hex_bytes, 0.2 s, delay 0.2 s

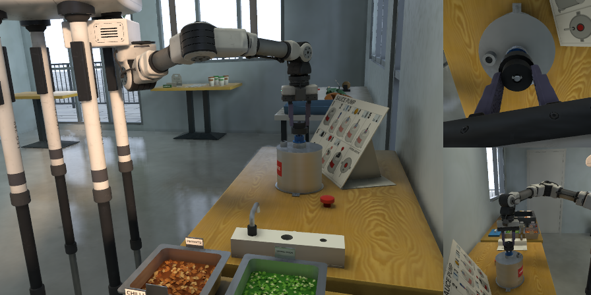R 245 242 1248, 0 100 0, 100 0 -8, 40. Base. Camera 467, -1 25 97, 100 5 0

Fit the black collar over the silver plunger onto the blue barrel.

80F809838800800800AEE800800800
